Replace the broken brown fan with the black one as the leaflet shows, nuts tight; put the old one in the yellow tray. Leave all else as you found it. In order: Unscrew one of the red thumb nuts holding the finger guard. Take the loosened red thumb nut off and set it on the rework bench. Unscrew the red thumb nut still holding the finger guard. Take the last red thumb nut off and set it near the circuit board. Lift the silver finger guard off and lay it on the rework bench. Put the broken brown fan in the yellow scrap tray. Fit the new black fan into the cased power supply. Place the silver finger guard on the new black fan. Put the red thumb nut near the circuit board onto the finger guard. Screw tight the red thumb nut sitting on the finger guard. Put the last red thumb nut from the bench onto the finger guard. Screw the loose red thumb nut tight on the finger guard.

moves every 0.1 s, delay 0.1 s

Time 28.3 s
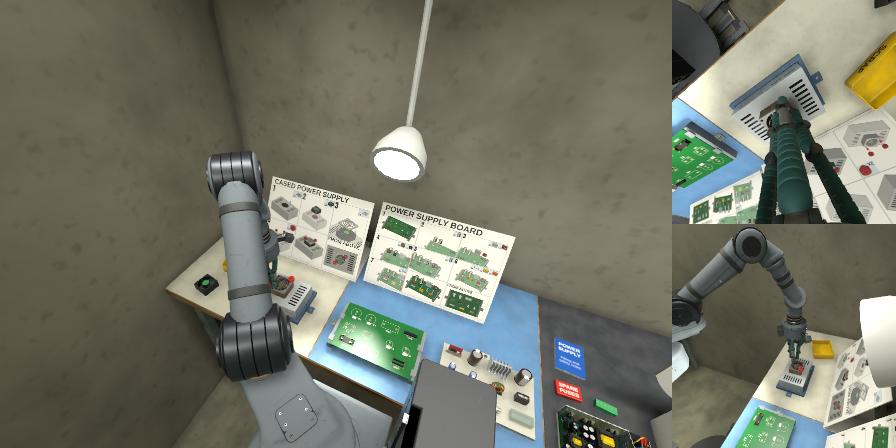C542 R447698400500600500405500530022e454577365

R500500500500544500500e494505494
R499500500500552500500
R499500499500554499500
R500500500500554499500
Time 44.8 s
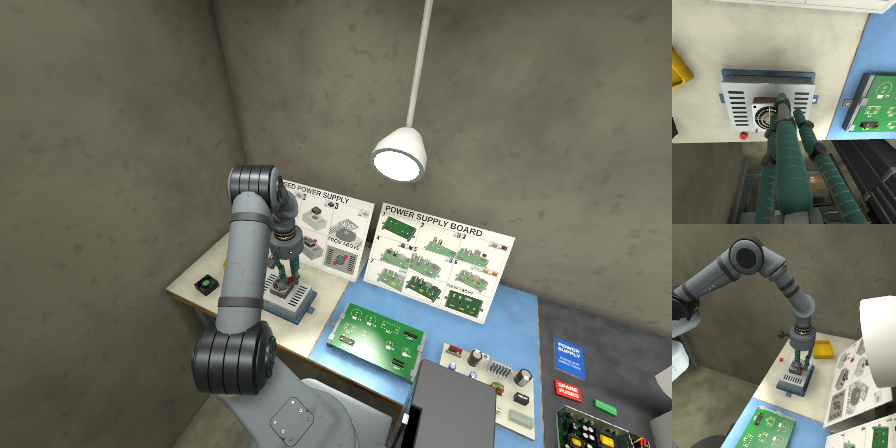C542 R463699406499600500599501514030e462584364

R500500500500556499500
R500500500500556500500
R500500500500556500500
R500500500500556500500
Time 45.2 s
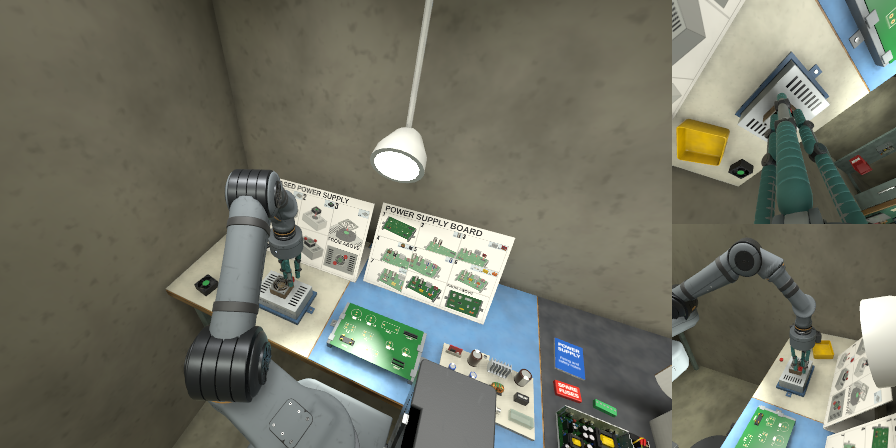C542 R464699406499600500577500436030e461585363

R500500500500556500500
R500500500500556500500
R500500500500555500500
R500500500500555500500
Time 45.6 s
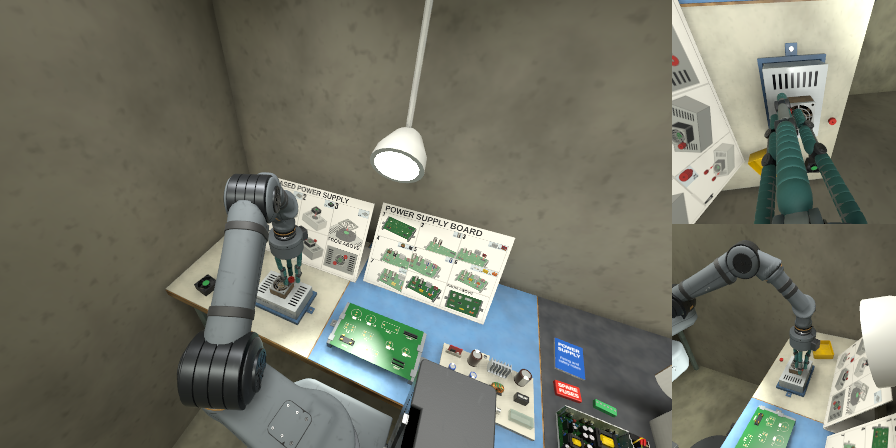C542 R463699406499600500503500400030e461587361

R500500500499556500500
R500500500499556500500
R500500500500556499500
R500500500500552499500
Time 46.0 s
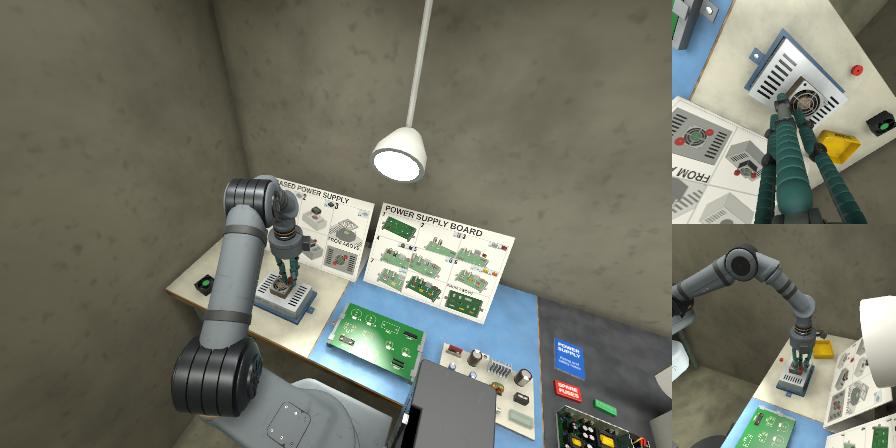C542 R464699406499600500428499431030e460589360

R499500500500533500500
R500500500
hold
hold
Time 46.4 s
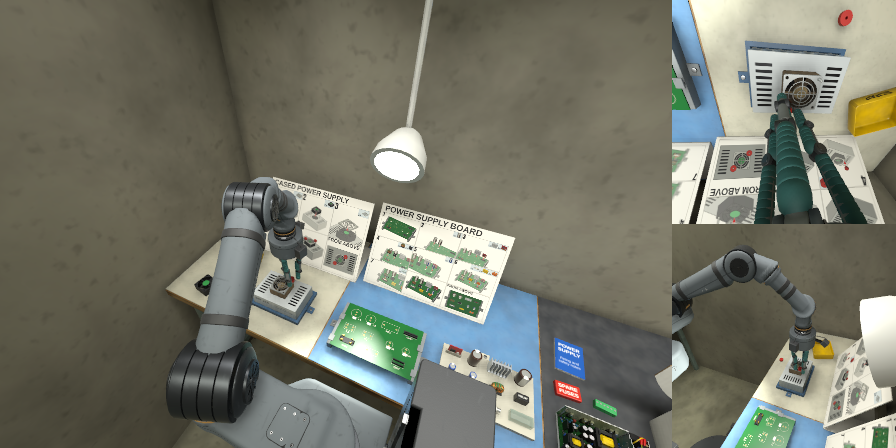C542 R463699406499600500407499464030e460589359

R500500500500498500483
R500500500500493500500
R500500500500474500500
R500500500500454500500
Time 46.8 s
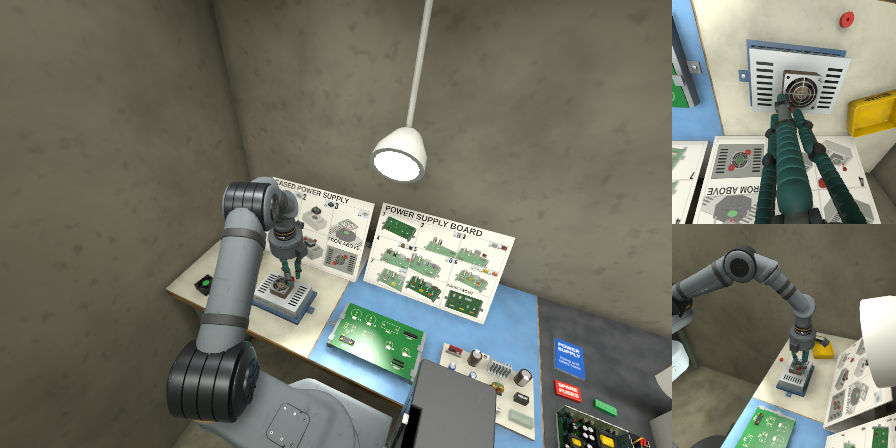C542 R464699406499600500408499460025e460589359

R501500500500446500500
R501500500501444500500e501499502
R501500500501444500500
R501500500501444500490
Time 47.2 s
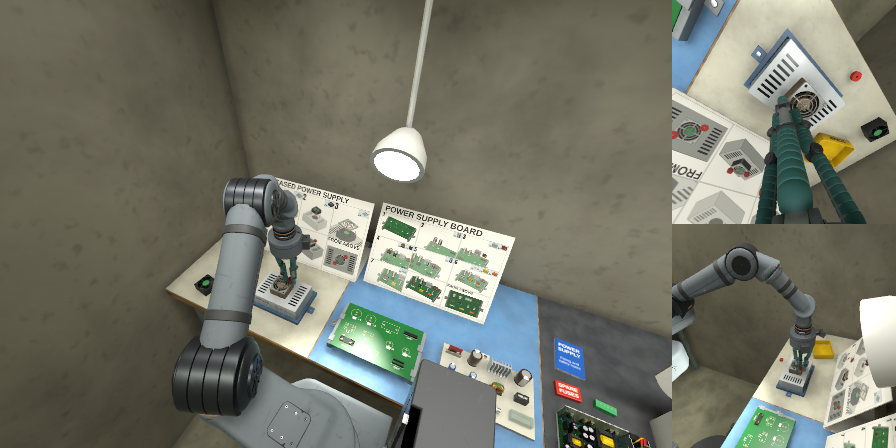C542 R463699406499600500460499408020e460588360

R501500500500444500500
R501500500500444500500
R501500500500444500500
R501500500500444500500
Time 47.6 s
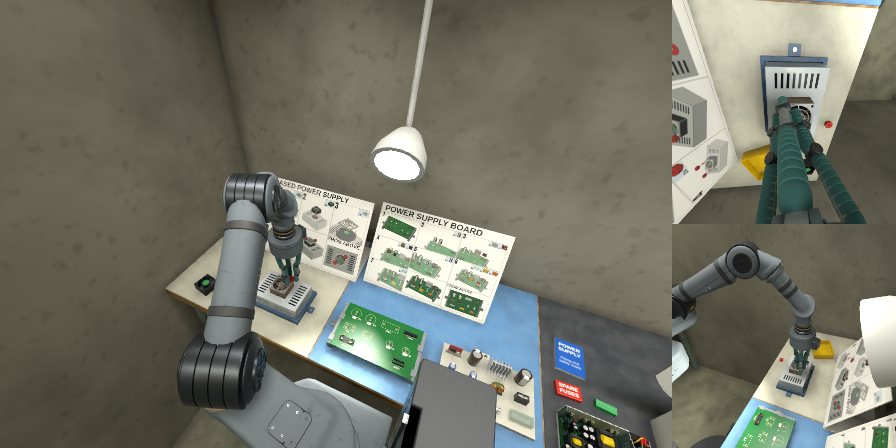C542 R463698406499600500551500414020e461585362

R501500500500444500500
R501500500501444500500
R501500500501444500500
R501500500500444500500
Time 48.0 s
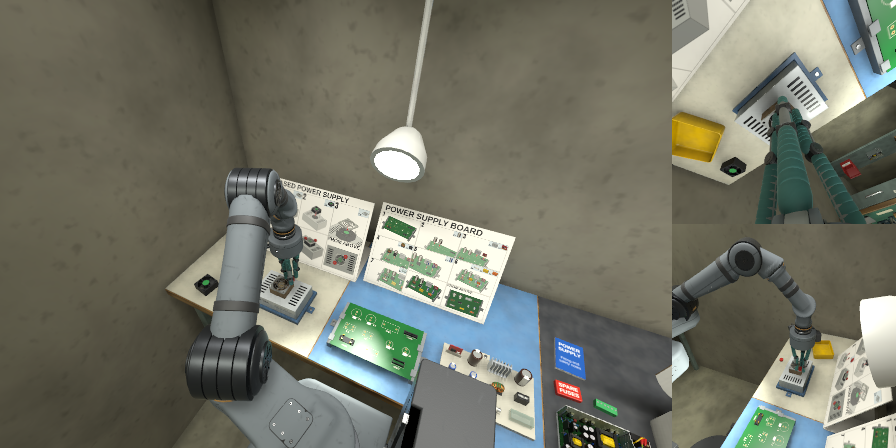C542 R463698406500600500595500470020e461584363

R501500500500445500500
R501500500500445500500
R501500500500444500500
R501500500500444500500
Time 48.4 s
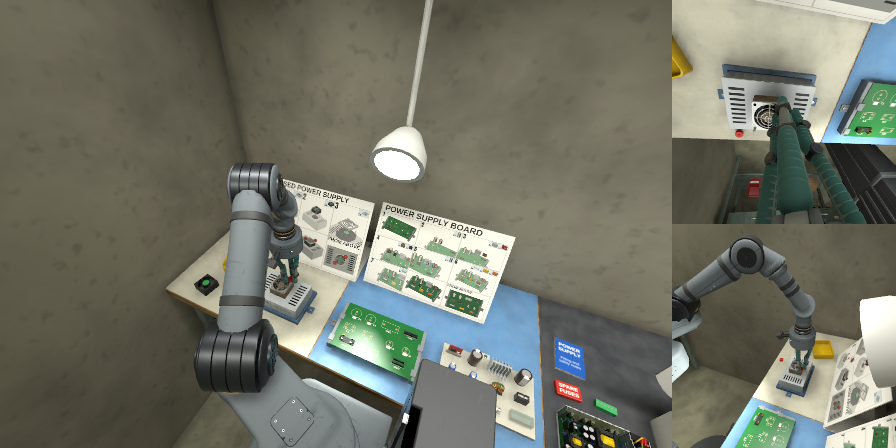C542 R463698406499600500581501559020e463581365

R501500500500444500500
R501500500500444500500
R501500500500444500500
R501500500500444500500
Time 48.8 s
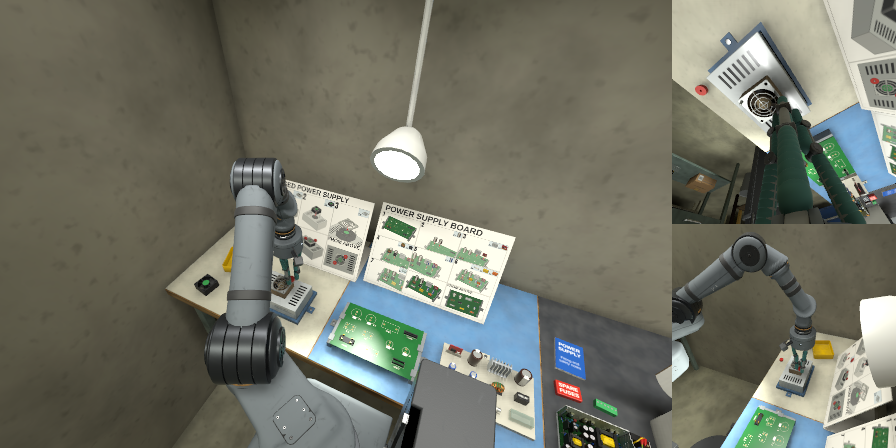C542 R463698406500600500510500600020e464580367

R501500500500444500500
R501500500501444500500
R501500500501444501500
R501500500500448500500
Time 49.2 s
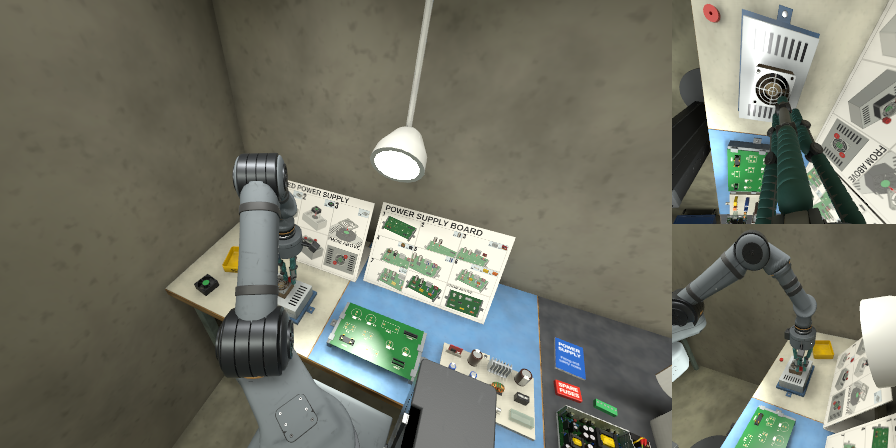C542 R463698406500600500432500573020e466578369

R501500500500468500500
R501500500500488500500e498501498
hold
hold
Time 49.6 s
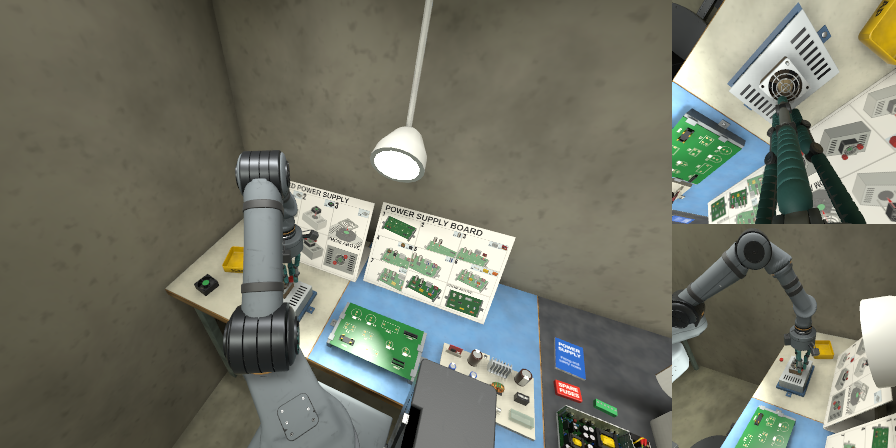C542 R463699406499600500409499541020e465579369

hold
R501500500500503500510
R501500500500508500500
R501500500500526500500
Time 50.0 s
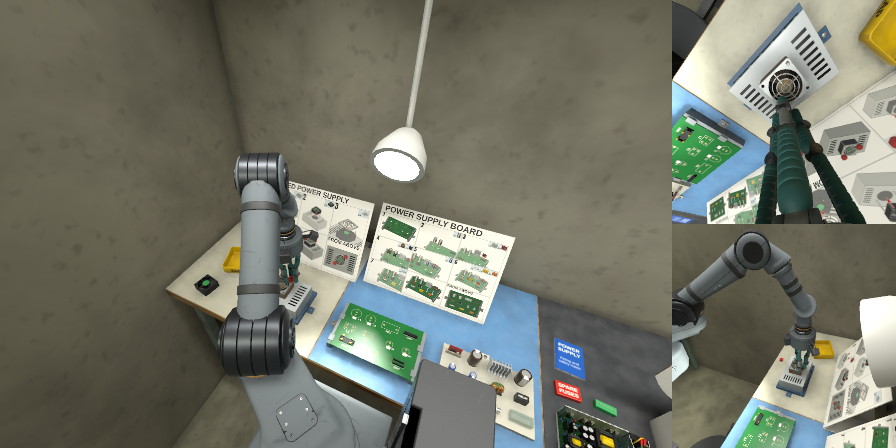C542 R463699406499600500409499542022e465579369

R500500500500545500500
R499500500500554500500
R499500500499556499500
R500500500499556500500
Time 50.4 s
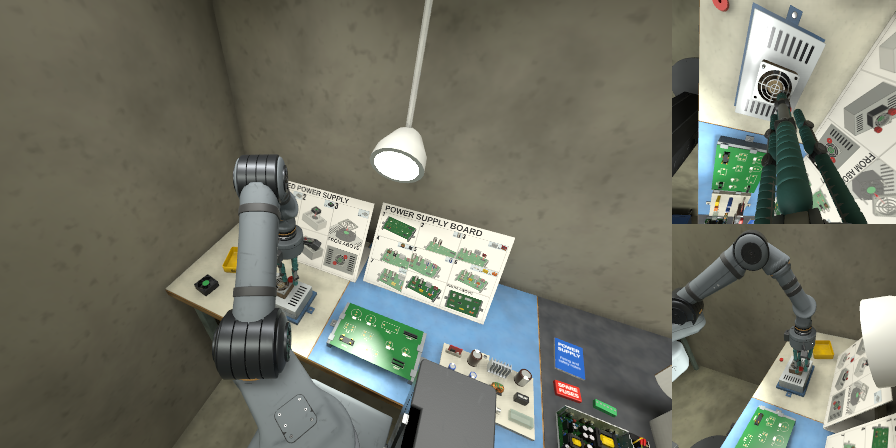C542 R464699406499600500456500590030e464580368

R500500500500556500500
R500500500500556500500
R499500500500556500500
R500500500499556500500
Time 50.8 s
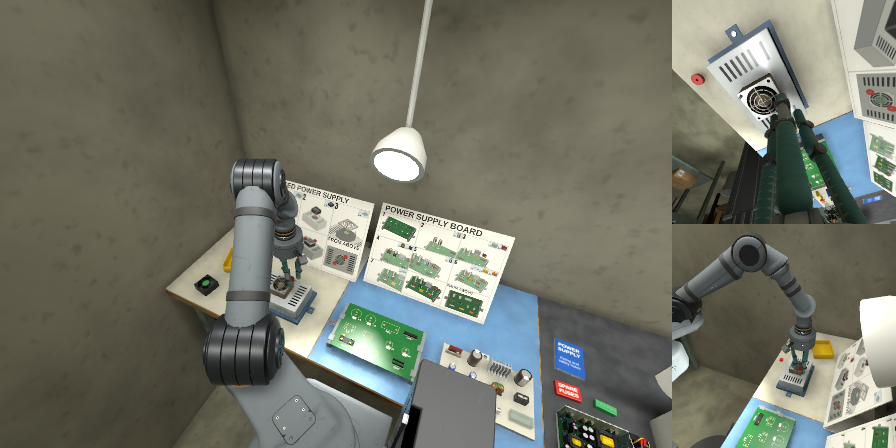C542 R464699406499600500538500593030e463581366

R500500500499556500500
R500500500500556499500
R500500500500555499500
R500500500500555500500
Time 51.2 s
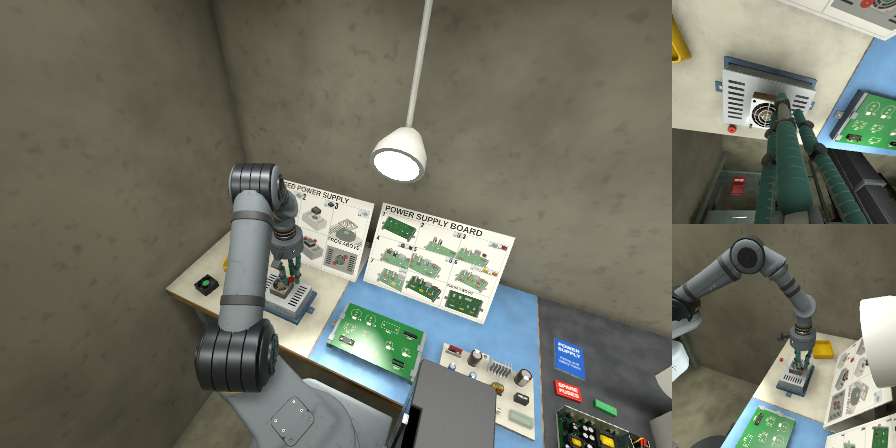C542 R463699406500600500594500534030e462583364

R500500501500556500500
R500500500500556500500
R500500500500556500500
R500500500500556500500
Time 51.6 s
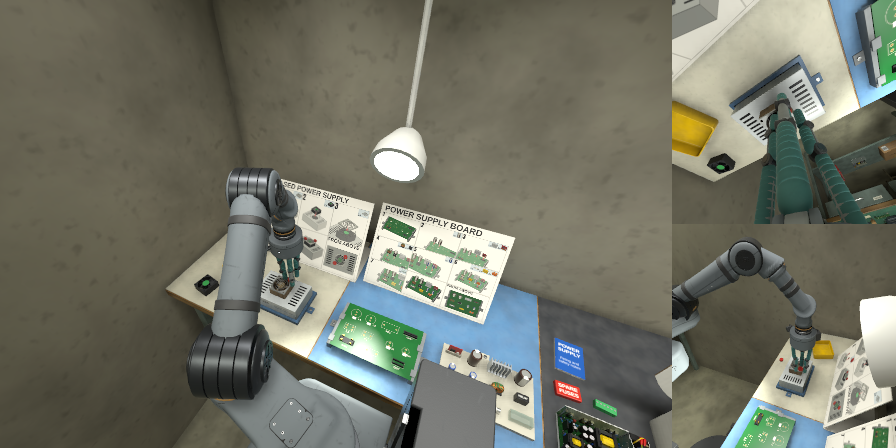C542 R464699406499600500588500453030e461585363

R500500500500556500500
R500500500500556500500
R500500500500556500500
R499500500499556500500
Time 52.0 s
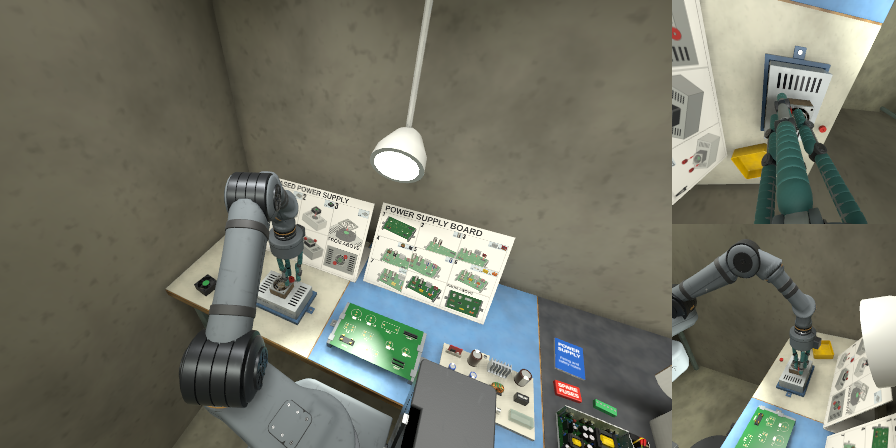C542 R463699406499600500524500403030e461586361

R500500500499555499500
R500500500500555499500
R500500500500556500500e498506492
R500500500500556500500
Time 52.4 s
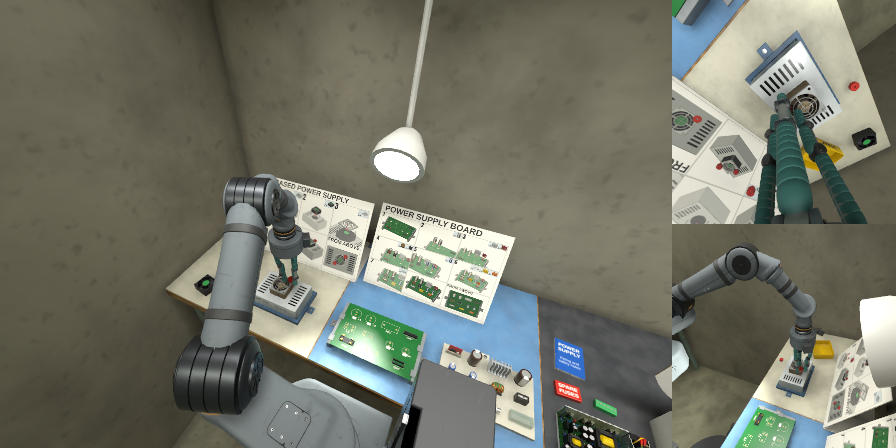C542 R463699406499600500444500417030e460589359

R500500500500552500500
R500501500500533500500
hold
hold
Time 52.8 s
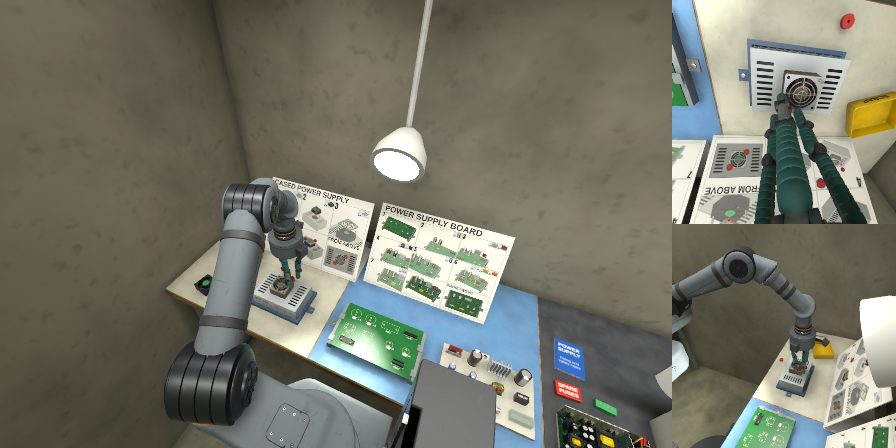C542 R464699406499600500407499464030e460590358

hold
R500499500500498500483
R500499500500493500500
R500500500500474500500
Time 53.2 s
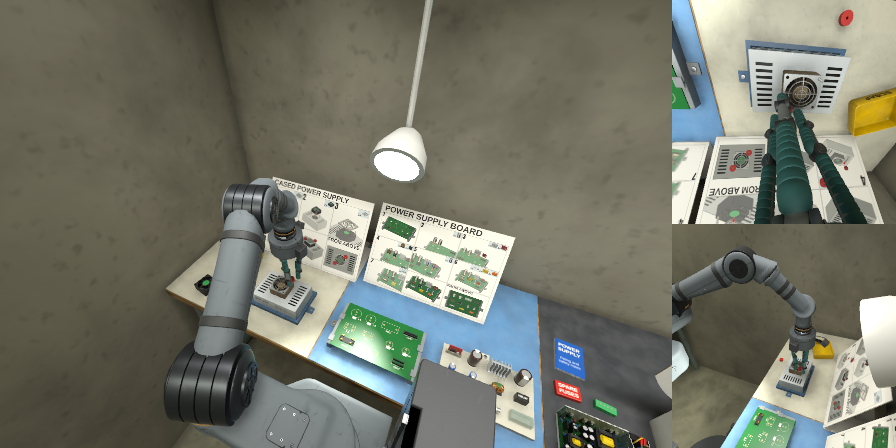C542 R464698406499600500408499462028e460590358

R500500500500455500500
R501500500500446500500
R501500500500444500500
R501500500501444500500
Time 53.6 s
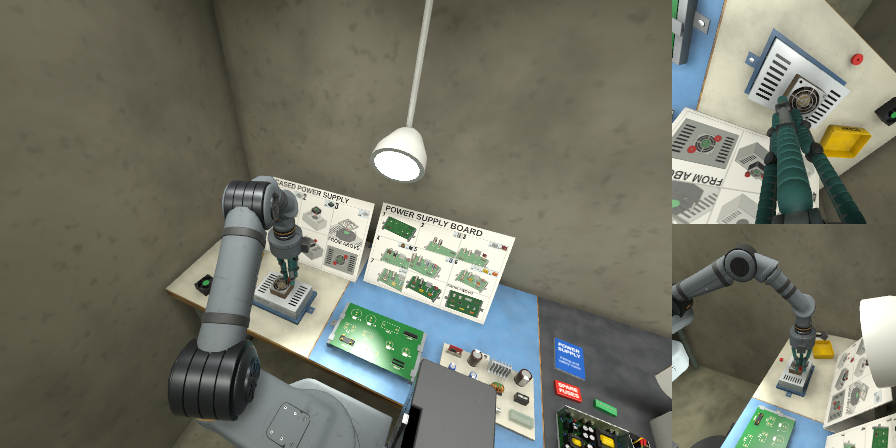C542 R463698406499600499451499413020e460588360

R501500500501444500490
R501500500500444500500
R501500500500444500500
R501500500500444500500
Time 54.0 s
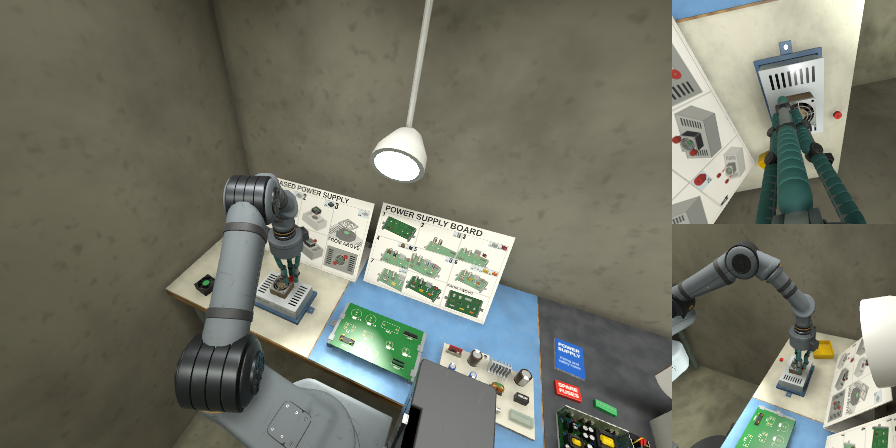C542 R463698406499600500522500402020e461586361

R501500500500444500500
R501500500500444500500
R501500500501444500500
R501500500501444500500
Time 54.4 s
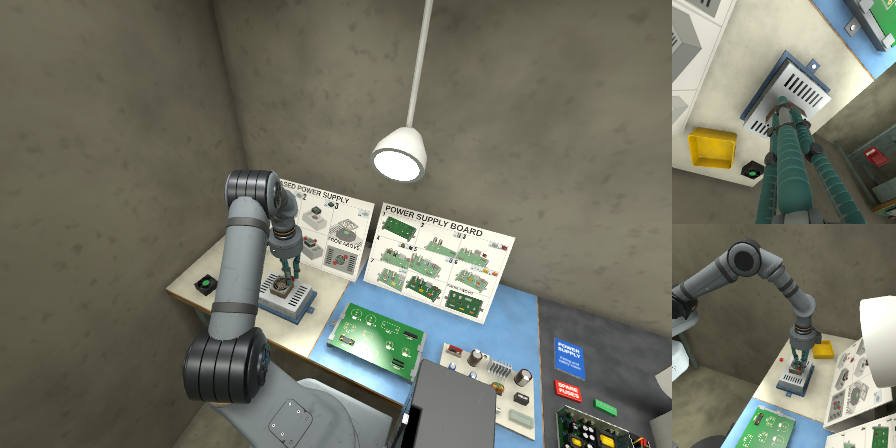C542 R463698406500600500592500460020e462584363

R501500500500444500500
R501500500500445500500
R501500500500445500500
R501500500500444500500
